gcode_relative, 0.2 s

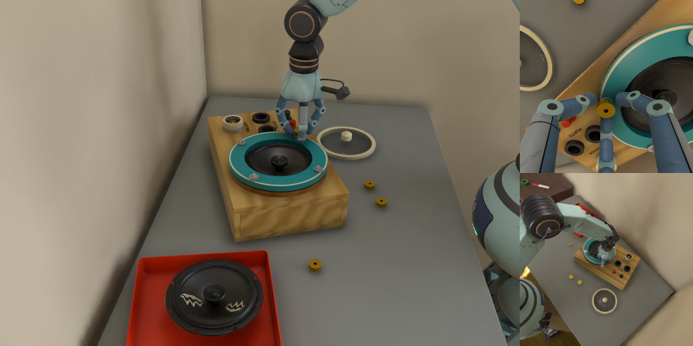R 502 -20 132, 0 0 -100, 67 74 0, 31, tips 0 -23 146, 21 11 147, -20 12 147. Base. Camera 318 918 688, 23 -78 -58, -96 -28 1

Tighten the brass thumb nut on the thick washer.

G91 G1 X0.0 Y0.0 Z0.0 A0.2 B0.0 C0.4 S30.8
